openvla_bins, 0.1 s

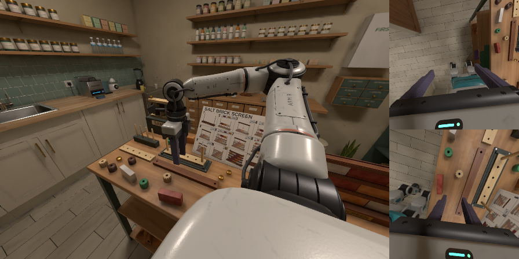R -59 108 516, 1 88 48, 31 -46 83, 47. L -299 45 -13, 0 88 48, 45 -43 78, 128. Base. Head -63 29. Camera 525, 0 -88 -48

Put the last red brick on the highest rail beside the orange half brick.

122 145 125 129 126 127 94 128 128 128 128 128 128 255 128 128 128 128 128
